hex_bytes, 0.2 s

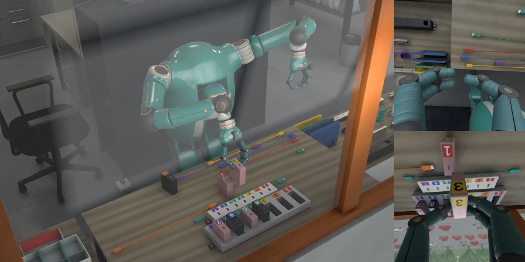R 111 1062 1361, 22 91 -35, 85 0 52, 21, tips 0 -19 145, 12 19 146, -12 19 146. L 418 987 1800, 8 99 -13, -85 0 -53, 14, tips 0 16 130, 12 -15 131, -12 -15 131. Base. Camera 1233, -2 55 83, 100 4 0

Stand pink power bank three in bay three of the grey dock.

7398C886C800800800F20800800800800800800800800800800800800800800800E2E800800800800800800800800800800800800
